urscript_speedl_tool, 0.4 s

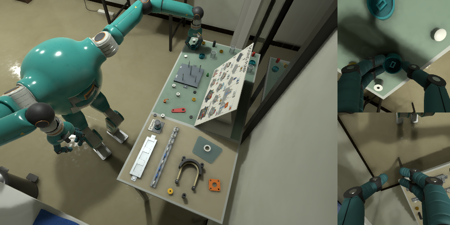R -372 743 292, 0 100 0, 65 0 76, 21, tips 0 -20 145, 12 18 146, -12 18 146. L 160 942 1070, 0 100 1, -94 0 -33, 30, tips 0 23 146, 12 -24 146, -12 -24 147. Base. Camera 965, 0 86 51, 100 0 0

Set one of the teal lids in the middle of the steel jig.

speedl(in_tool([0.000, 0.000, 0.000, 0.00, 0.00, 0.00]), a=5) # right
rq_move(211) # right
set_thumb([0.000, 0.000, 0.000]) # right
set_index([0.000, 0.000, 0.000]) # right
set_middle([0.000, 0.000, 0.000]) # right
speedl(in_tool([0.020, 0.027, -0.112, 0.00, 0.00, 0.04]), a=5) # left
rq_move(224) # left
set_thumb([0.000, 0.000, 0.000]) # left
set_index([0.000, 0.004, -0.002]) # left
set_middle([0.000, 0.000, 0.000]) # left
set_base([0.000, 0.000, 0.000])
